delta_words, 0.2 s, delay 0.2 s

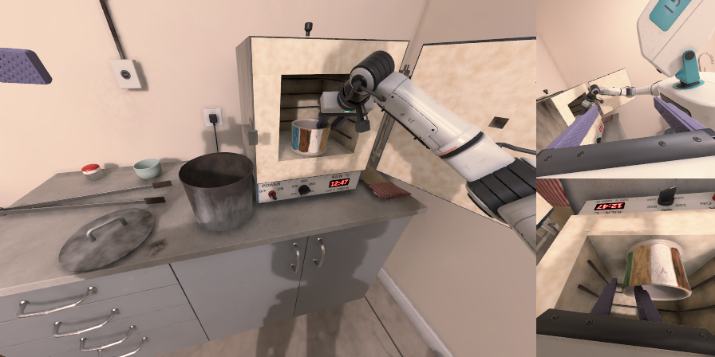R 200 182 613, -2 63 77, -100 0 -3, 40. L -195 17 111, 98 7 18, 17 20 -97, 128. Head -13 33. Camera 449, 0 54 84, 100 0 0

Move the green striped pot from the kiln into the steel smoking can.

R right 0 tipaway 0 close 40 L right 0
